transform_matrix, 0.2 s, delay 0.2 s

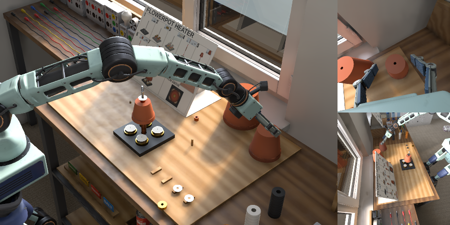R 763 -390 151, 61 -22 -76, -34 -94 -1, 109. Base. Camera -378 -1082 1217, 55 56 -62, 71 -70 0
matrix: 0.713 -0.340 0.613 0.763 -0.262 -0.940 -0.218 -0.390 0.651 -0.005 -0.759 0.151; gripper: 0.109
base: 0.000 0.000 0.000

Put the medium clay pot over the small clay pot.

matrix: 0.709 -0.341 0.617 0.765 -0.260 -0.940 -0.221 -0.391 0.656 -0.004 -0.755 0.146
